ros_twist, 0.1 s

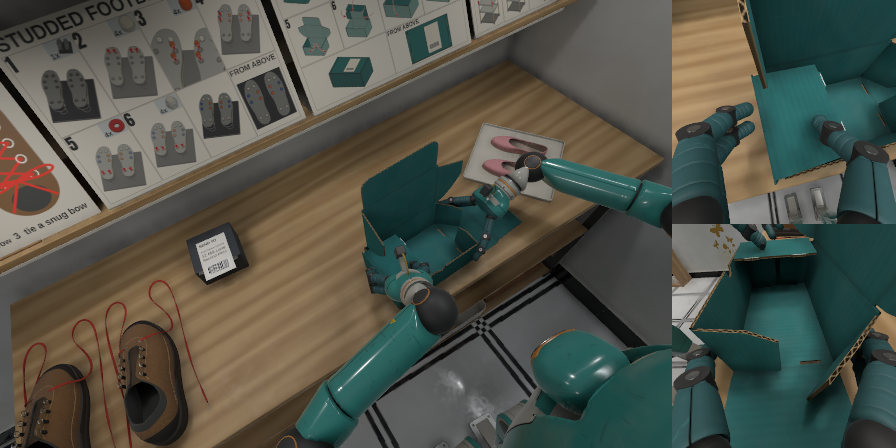R 503 -116 848, -2 89 -46, 100 3 0, 126, tips 0 -80 142, 12 83 142, -12 79 143. L 473 88 908, 66 -14 -73, -24 -97 -2, 64, tips 0 40 146, 12 -41 147, -12 -41 147. Base. Camera 203 298 1636, 51 -19 -84, -48 -87 -10

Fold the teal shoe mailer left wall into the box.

right_twist: {linear: {x: 0.000, y: 0.000, z: 0.000}, angular: {x: 0.00, y: 0.00, z: 0.00}}
right_gripper: {position: 0.126}
right_thumb: {thumb_x: 0.000, thumb_y: 0.000, thumb_z: 0.000}
right_index: {index_x: 0.000, index_y: -0.034, index_z: 0.011}
right_middle: {middle_x: 0.000, middle_y: 0.018, middle_z: -0.003}
left_twist: {linear: {x: 0.000, y: 0.000, z: 0.000}, angular: {x: 0.00, y: 0.00, z: 0.00}}
left_gripper: {position: 0.066}
left_thumb: {thumb_x: 0.000, thumb_y: 0.000, thumb_z: 0.000}
left_index: {index_x: 0.000, index_y: 0.000, index_z: 0.000}
left_middle: {middle_x: 0.000, middle_y: 0.000, middle_z: 0.000}
cmd_vel: {linear: {x: 0.000, y: 0.000}, angular: {z: 0.00}}
